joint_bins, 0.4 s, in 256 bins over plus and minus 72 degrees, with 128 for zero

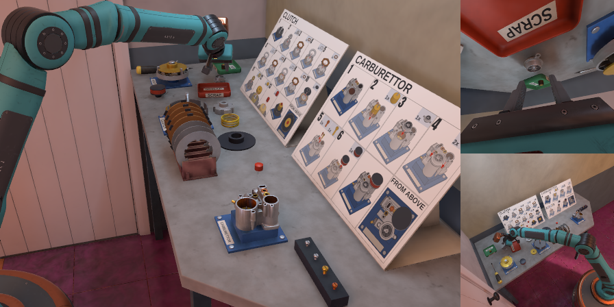R joints -37 29 76 35 43 -54, 808 663 57, 22 65 -73, -95 32 0, 48. Camera 527 -830 581, 18 85 -50, 98 -21 0

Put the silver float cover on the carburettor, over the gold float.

128 129 130 130 125 125 110
